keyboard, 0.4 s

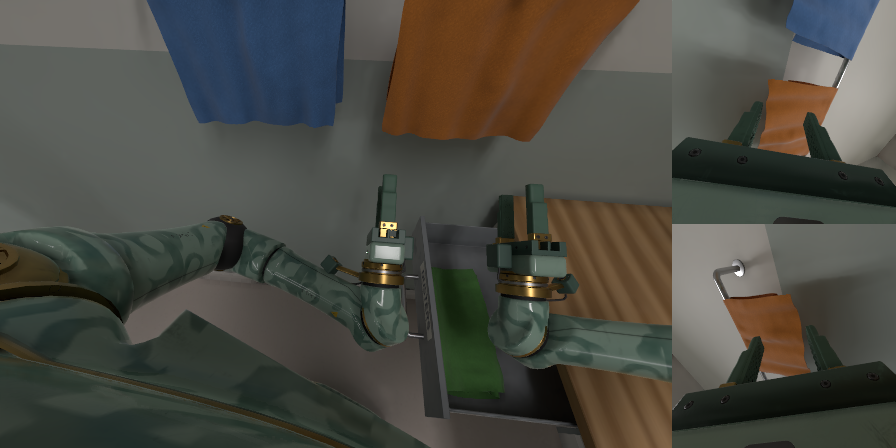R 293 309 272, 6 -47 88, 3 88 47, 56. L 83 307 291, 9 -46 88, -5 -89 -46, 54. Base. Head 26 54. Camera 1300, 0 81 58, 100 0 0

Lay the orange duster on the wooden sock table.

R> d6 r8 w7 i2 L> d3 r7 w10 i2 z3
